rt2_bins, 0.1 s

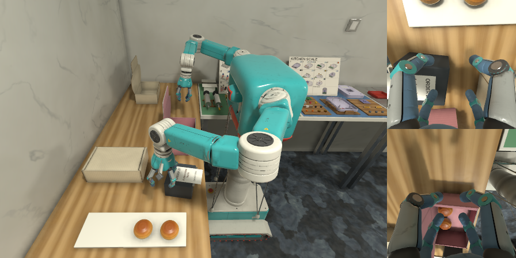R 383 -154 167, 10 6 -99, -72 70 -3, 40, tips 0 -27 124, 27 0 123, 0 26 123, -27 0 123. L 452 392 117, 7 -1 -100, 73 68 4, 76, tips 0 45 123, 44 0 123, 0 -44 123, -45 0 123. Base. Camera 369 881 692, -4 -81 -59, -100 3 3

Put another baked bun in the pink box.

0 128 128 128 128 128 128 174 128 128 128 128 128 128 128 128 128 128 128 128 137 149 125 129 134 129 100 128 128 128 128 128 128 128 128 128 128 128 128 128 128 128
